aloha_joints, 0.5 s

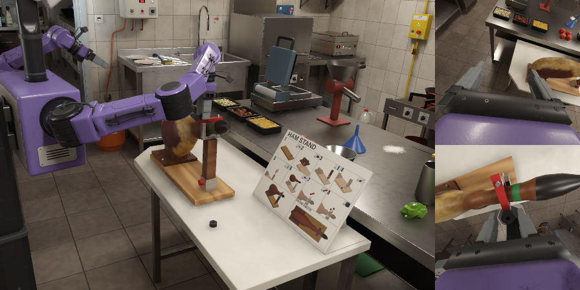R joints 107 36 89 79 57 129 12, 557 -185 347, -4 1 -100, -24 -97 0, 44. L joints 101 116 112 132 70 76 -1, 426 441 435, 82 -1 -58, -1 -100 0, 94. Torso joints 792. Base. Camera -222 -1269 774, 57 73 -38, 80 -60 4
[1.756, 2.020, 1.960, 2.312, 1.226, 1.323, -0.025, 1.00, 1.873, 0.629, 1.555, 1.377, 1.002, 2.259, 0.202, 0.47, 0.792, 0.000, 0.000, 0.000]

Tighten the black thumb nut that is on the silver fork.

[1.756, 2.020, 1.961, 2.311, 1.226, 1.325, -0.026, 1.00, 1.957, 0.625, 1.436, 1.380, 1.136, 2.165, -1.050, 0.47, 0.791, 0.000, 0.000, 0.000]
